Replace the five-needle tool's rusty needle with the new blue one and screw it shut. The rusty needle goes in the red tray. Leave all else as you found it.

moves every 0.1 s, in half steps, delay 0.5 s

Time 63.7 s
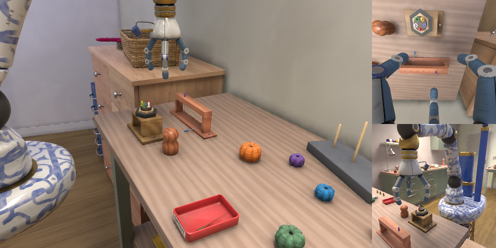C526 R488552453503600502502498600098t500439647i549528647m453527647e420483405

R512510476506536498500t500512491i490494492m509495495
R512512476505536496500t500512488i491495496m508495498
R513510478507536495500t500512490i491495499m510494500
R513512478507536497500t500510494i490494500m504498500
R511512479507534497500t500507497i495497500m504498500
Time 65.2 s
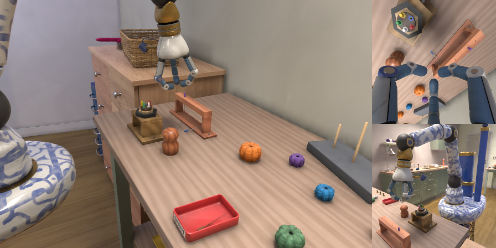C526 R497561438517598509579481558021t500478633i514508633m485508633e416480398

R500510500
R500510500m499500501
R500510500
R500508500
R500508500
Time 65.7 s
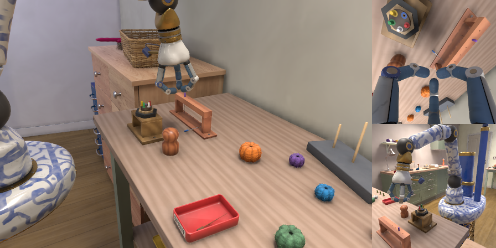C526 R498564435518598510585479547014t500483631i512507631m488507631e416480398

R500508500
R500506500
R500506500
hold
R500504500
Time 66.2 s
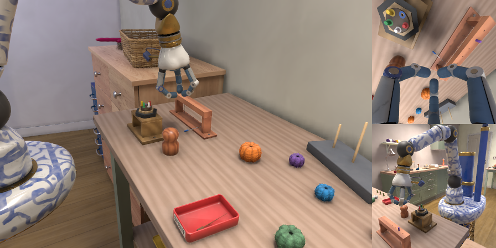C526 R498567435518598510586479547015t500484633i513508632m486508633e416480399

hold
R499502498
hold
R500500500
hold
